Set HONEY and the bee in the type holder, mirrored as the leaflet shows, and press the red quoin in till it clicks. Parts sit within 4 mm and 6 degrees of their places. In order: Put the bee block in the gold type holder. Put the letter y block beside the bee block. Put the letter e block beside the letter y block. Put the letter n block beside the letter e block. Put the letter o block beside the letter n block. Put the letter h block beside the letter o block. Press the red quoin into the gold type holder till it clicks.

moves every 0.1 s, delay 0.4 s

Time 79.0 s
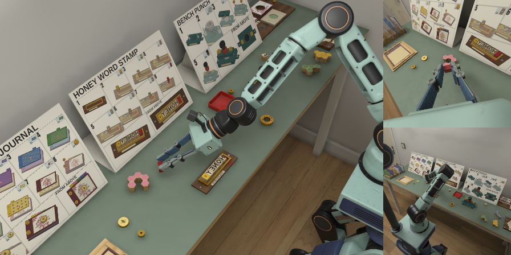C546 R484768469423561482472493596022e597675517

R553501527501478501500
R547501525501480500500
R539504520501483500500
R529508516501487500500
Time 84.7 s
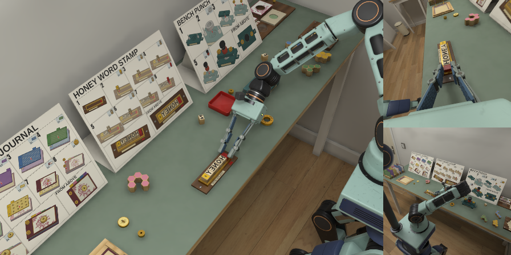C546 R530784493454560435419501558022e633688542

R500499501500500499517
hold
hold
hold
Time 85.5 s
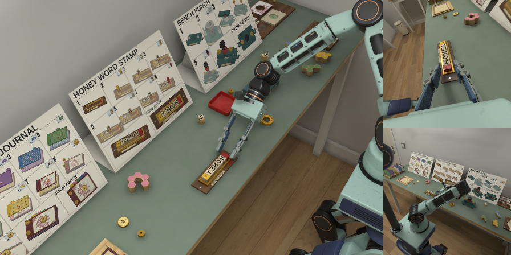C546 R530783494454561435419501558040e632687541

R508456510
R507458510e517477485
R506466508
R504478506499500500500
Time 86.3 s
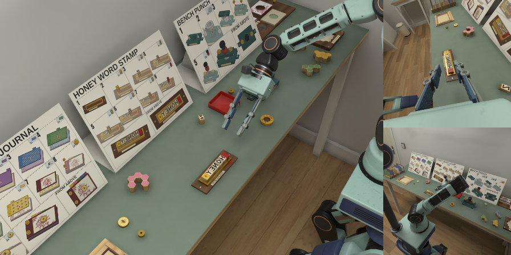C546 R535760499454561436419501558040e641672532

hold
hold
R500500500
hold
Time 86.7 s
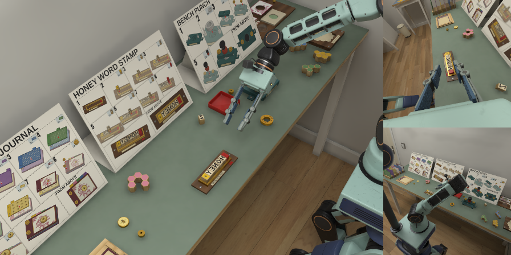C546 R535757500454561435419501558040e642671531

hold
hold
hold
hold
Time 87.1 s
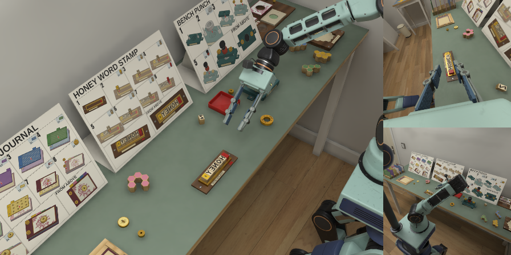C546 R535757500454561435419501558040e642671531

hold
hold
hold
hold
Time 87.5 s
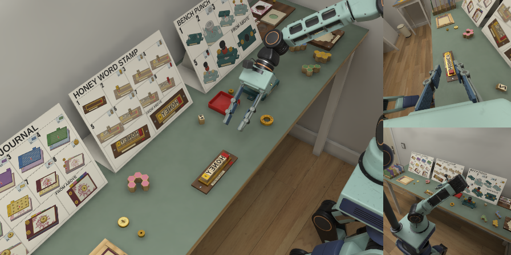C546 R535757500454561435419501558040e642671531

done
